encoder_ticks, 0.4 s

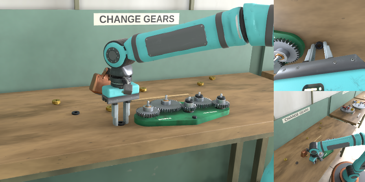R joints -30 -11 118 0 73 29, 472 233 13, 0 0 -100, 0 100 0, 27. Base. Camera -344 660 408, 82 -49 -30, -51 -86 2
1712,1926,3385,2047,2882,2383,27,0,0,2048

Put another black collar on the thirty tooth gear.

1712,1919,3356,2047,2918,2383,17,0,0,2048
